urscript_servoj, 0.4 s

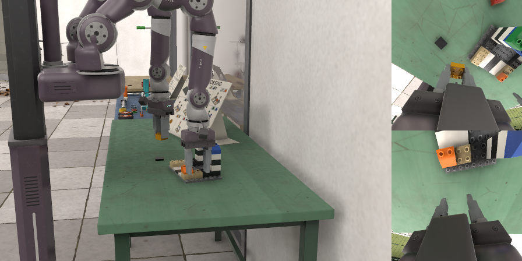R joints 11 47 39 101 1 -5 -104, 336 -244 64, -1 0 -100, 100 2 -1, 48. L joints -32 35 39 108 1 -3 53, 298 43 116, 1 0 -100, 39 -92 1, 31. Torso joints 790. Base. Camera -101 -1500 480, 32 92 -22, 95 -33 0
servoj([0.1950, 0.8134, 0.6756, 1.7567, 0.0203, -0.0948, -1.8099]) # right
rq_move(126) # right
servoj([-0.5504, 0.6155, 0.6869, 1.8854, 0.0228, -0.0557, 0.9233]) # left
rq_move(172) # left
set_torso([0.790])
set_base([0.000, 0.000, 0.0000])

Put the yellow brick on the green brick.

servoj([0.1947, 0.8125, 0.6759, 1.7578, 0.0223, -0.0961, -1.8118]) # right
servoj([-0.5294, 0.7299, 0.4729, 1.6114, 0.0026, 0.3190, 0.6093]) # left
rq_move(255) # left
set_base([0.000, 0.000, -0.0001])
